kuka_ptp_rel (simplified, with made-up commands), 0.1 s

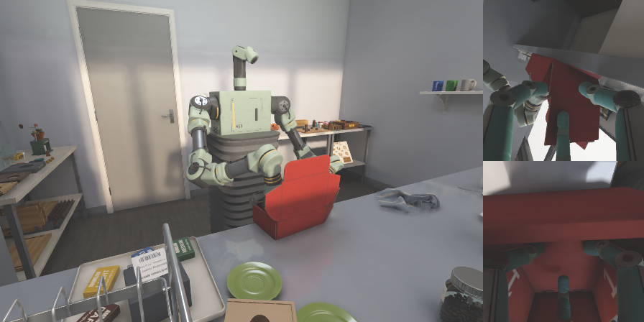R joints 48 16 -45 88 101 -127 -57, 521 -60 802, -1 25 -97, -88 46 13, 60, tips 0 -38 146, 33 19 146, -33 19 147. L joints 1 30 -6 111 106 -65 -76, 449 139 832, 45 -85 -28, 41 47 -78, 49, tips 0 33 147, 29 -16 146, -28 -17 147. Torso joints 344. Base. Camera 1175 -491 1238, -88 38 -27, 40 92 -2

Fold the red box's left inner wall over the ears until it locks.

R: GRIP(68.2)
L: PTP_REL {A1 2.48, A2 0.76, A3 -1.46, A4 -1.04, A5 1.20, A6 -2.21, A7 -1.65}
L: GRIP(51.2)
